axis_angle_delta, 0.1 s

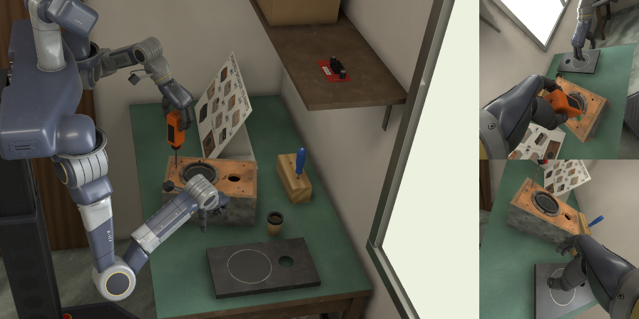R 410 -101 183, 0 0 -100, 51 86 0, 60, tips 15 9 124, 24 84 126, 6 85 126, -10 41 66, -21 40 59. L 356 172 335, 0 1 -100, -72 69 1, 35, tips 13 -21 124, 26 -70 125, 9 -72 125, -10 -43 56, -22 -41 51. Base. Camera 156 -1340 1415, 20 76 -62, 97 -22 6

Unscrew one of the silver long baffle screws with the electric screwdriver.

right position: -0.1 -0.1 0.0; rotation: 0.80 -0.59 -0.14 0.1; gripper: 6.1; thumb: 0.0 0.0 0.0; index: 0.0 0.1 0.0; middle: 0.0 0.0 0.0; ring: 0.0 0.0 0.0; little: 0.0 0.0 0.0
left position: 2.2 -2.8 1.5; rotation: -0.05 0.00 1.00 5.1; gripper: 2.0; thumb: 0.8 -4.9 -2.3; index: -0.5 2.5 -0.8; middle: -0.3 2.5 -1.1; ring: 0.0 0.0 0.0; little: 0.0 0.0 0.0
base: 0.0 0.0 0.0
